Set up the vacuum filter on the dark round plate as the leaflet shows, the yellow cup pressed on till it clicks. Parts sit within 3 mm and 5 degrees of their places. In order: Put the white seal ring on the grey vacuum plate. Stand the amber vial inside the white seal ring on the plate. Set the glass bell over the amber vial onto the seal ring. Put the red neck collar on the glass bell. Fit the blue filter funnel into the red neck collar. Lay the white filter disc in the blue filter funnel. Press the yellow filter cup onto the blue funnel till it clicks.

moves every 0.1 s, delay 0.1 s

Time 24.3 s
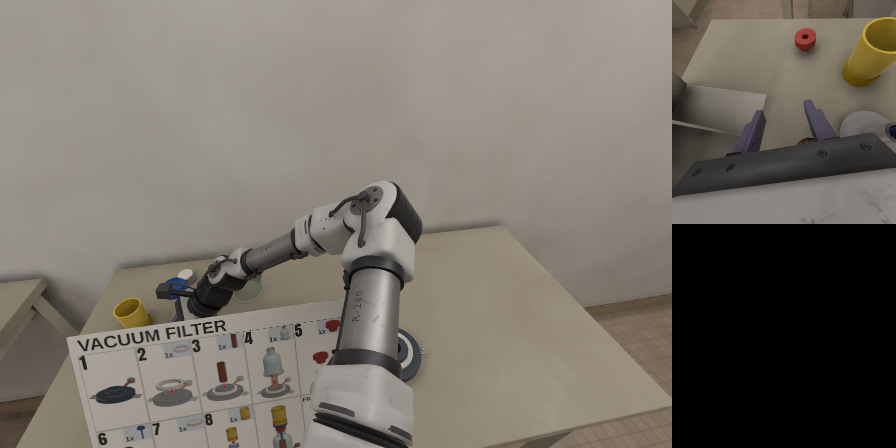C538 R407654332435567465450497587055e517565333

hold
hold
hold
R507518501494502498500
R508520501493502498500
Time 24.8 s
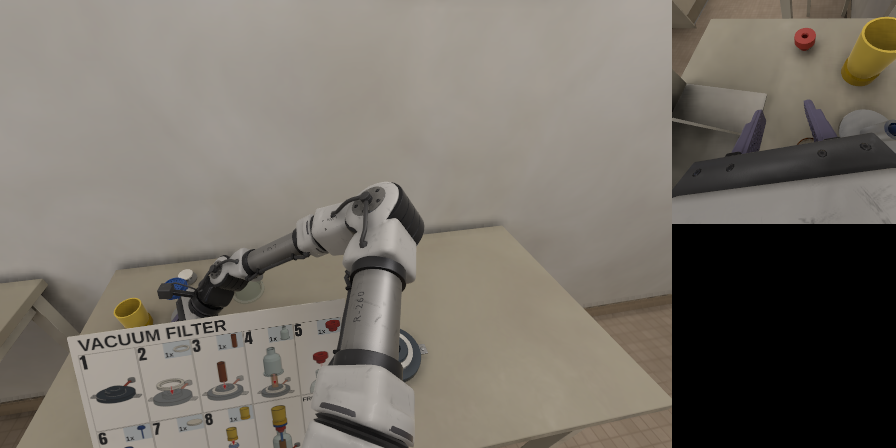C538 R407654332435568465450496587055e517565333

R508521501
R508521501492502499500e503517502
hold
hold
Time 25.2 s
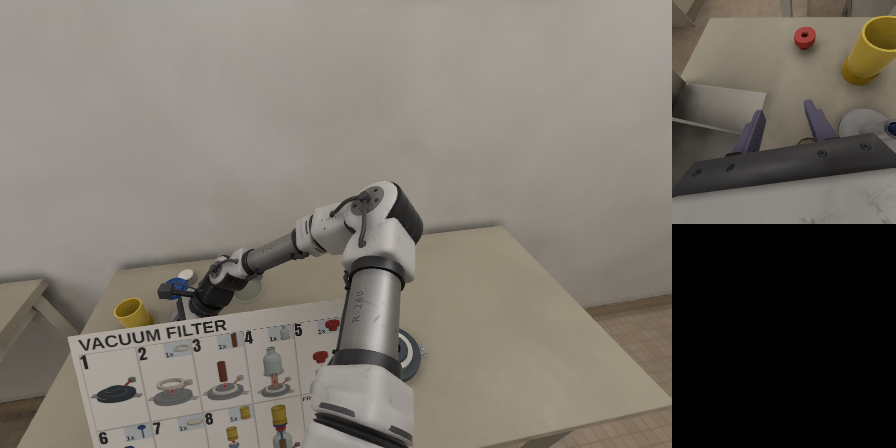C538 R407654333435568465450497587055e517565333

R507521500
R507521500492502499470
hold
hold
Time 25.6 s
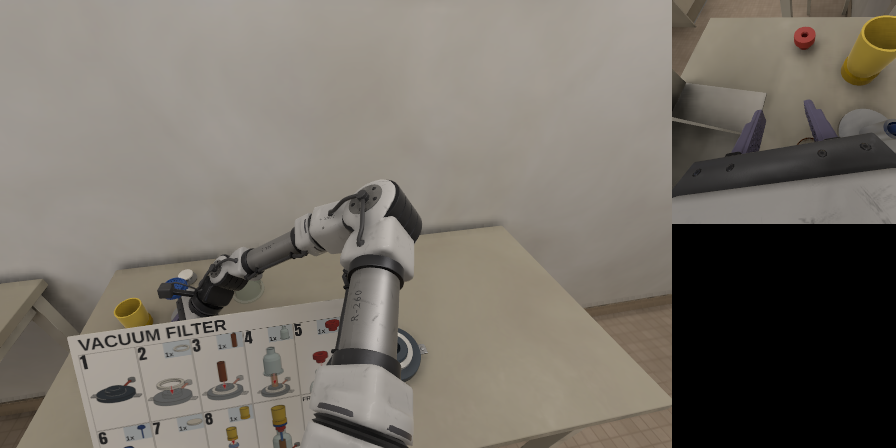C538 R407654333435568465450497587055e516564333

hold
hold
hold
hold
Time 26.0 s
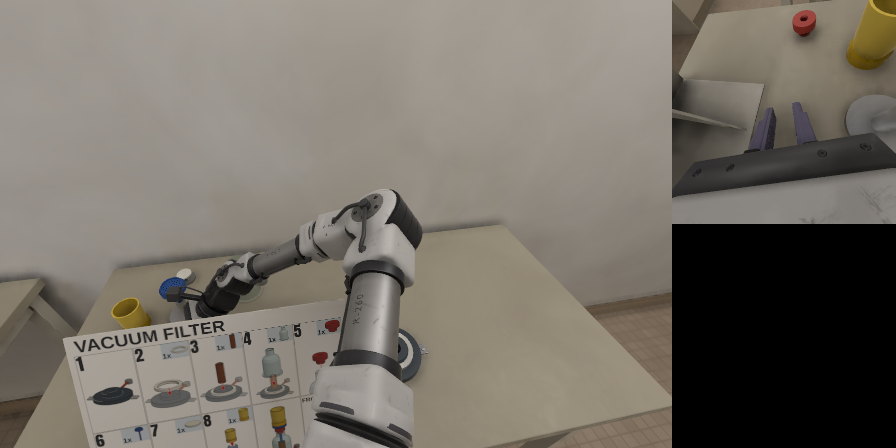C538 R409659332435566462451503587025e518568332

hold
hold
hold
hold
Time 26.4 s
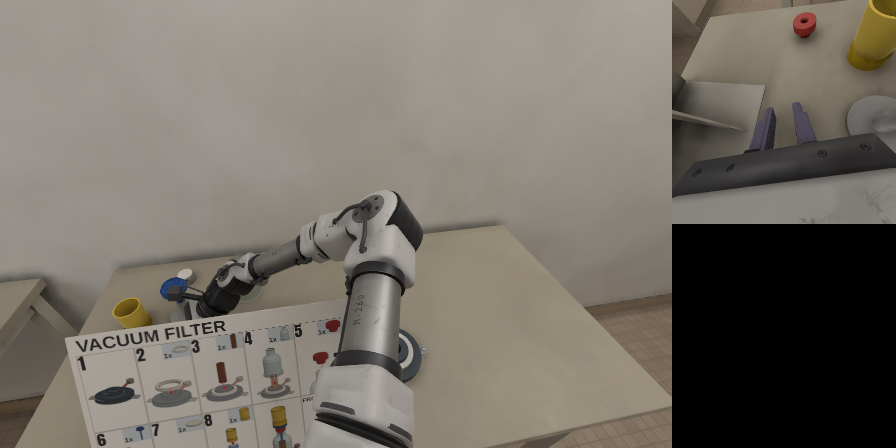C538 R409659332435566462452503588025e518569332

hold
hold
R500490500501500500529
R500479500501500499500
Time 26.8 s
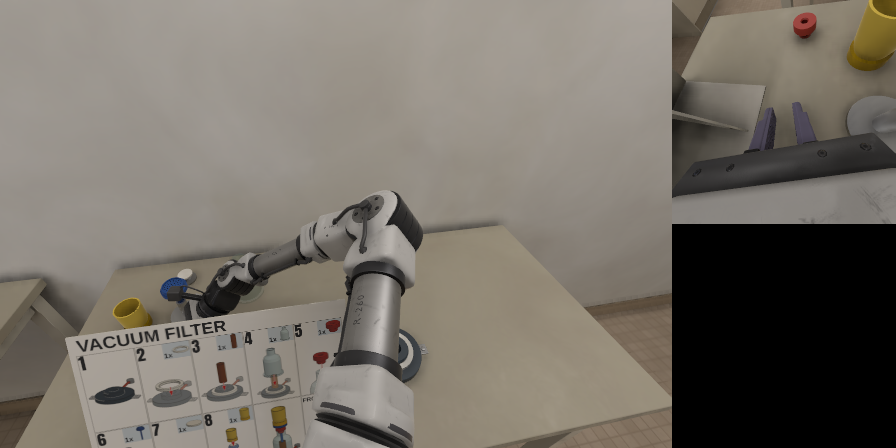C538 R409659332435566462452503588025e518569332

R502471502502500497500
R505471504503501494500
R509475507506501490500
R512480509509501485500e483451487
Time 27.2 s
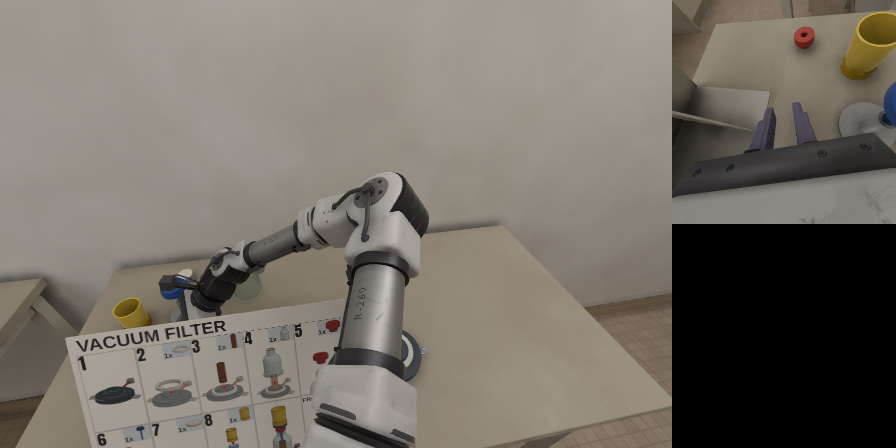C538 R410649332438570464452503588025e518558330

R514483511510501483500e482455485
R515484512510501483500e483461485
R516487513510501482500e486469486
R517487512510501482500e493481491
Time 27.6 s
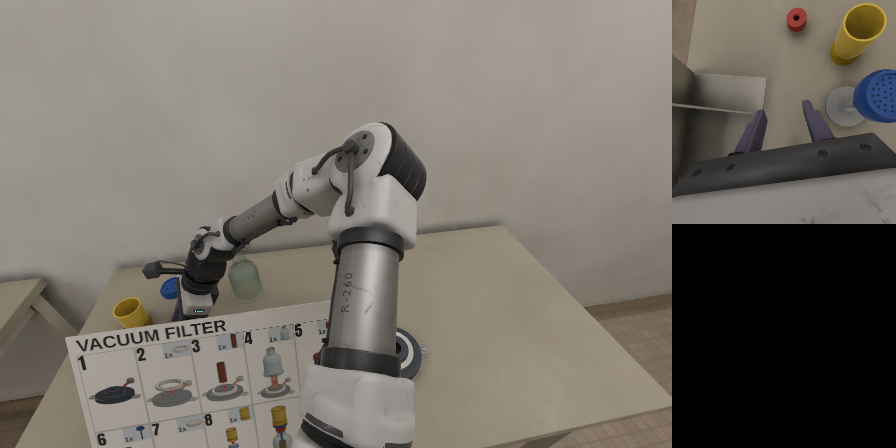C538 R415642336454585475454502589054e511540325

R519488512510501482500e500492495
R520487513510502482500e503496498
R520487512509502484500e503499499
R518486510507502486500e503498499
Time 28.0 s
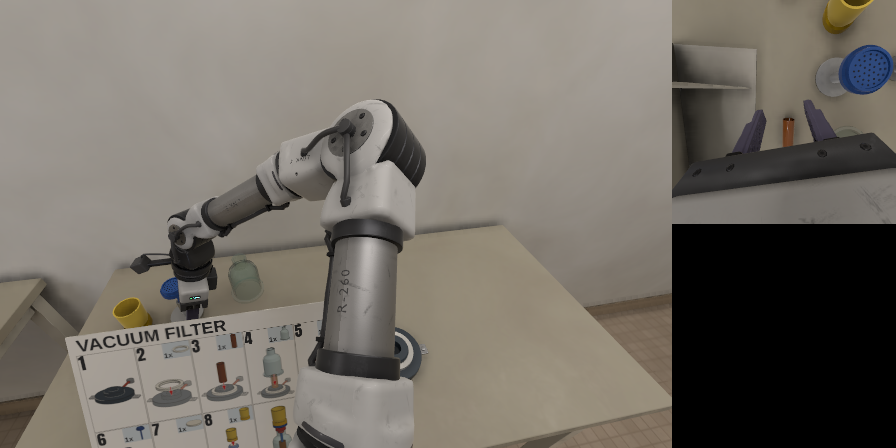C538 R423637341476596488456500590054e510535322

R516488507505501490500e504499498
R512490505503501494500e505499498
R507495503
hold
